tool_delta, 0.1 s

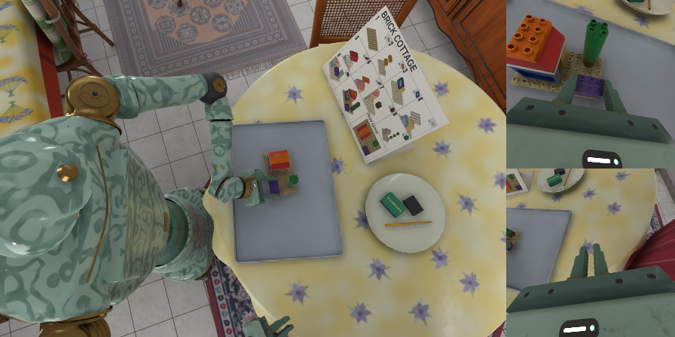R 97 880 -204, 70 64 31, 41 -1 -91, 12. L 80 1000 191, 77 62 12, 16 0 -99, 46. Base. Camera 1039, 1 97 25, 100 -1 0

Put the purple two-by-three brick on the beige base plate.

L495500504500500500490 B500500500
